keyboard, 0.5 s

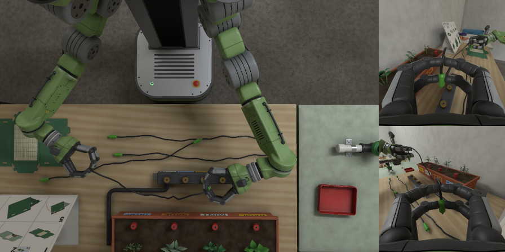R -348 1022 -129, 77 12 -63, -63 0 -78, 0, tips 18 -9 132, 18 5 132, -18 11 129, -18 -12 129. L 25 973 -187, -91 13 -38, -39 -1 92, 0, tips 18 9 132, 18 -5 132, -18 -11 129, -18 11 129. Base. Camera 1183, -2 100 2, 100 2 0

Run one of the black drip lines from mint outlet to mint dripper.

R> d124 r4 s47 k2 q2 l3 L> d12 r24 s69 k2 q10 j2
